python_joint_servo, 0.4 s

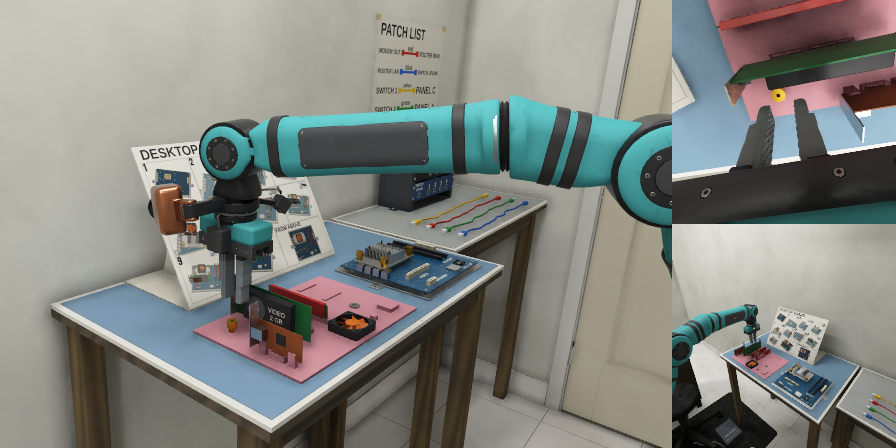R joints -18 30 68 0 82 -72, 907 271 875, 1 0 -100, -100 0 -1, 21. Base. Camera 332 849 1225, 54 -79 -28, -82 -57 6
arm.servo_j([-0.311, 0.518, 1.189, -0.006, 1.424, -1.260])
arm.gripper.move(0.021)
base.move(0.000, 0.000, 0.000)

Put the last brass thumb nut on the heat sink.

arm.servo_j([-0.308, 0.532, 1.202, -0.003, 1.407, -1.255])
arm.gripper.move(0.030)
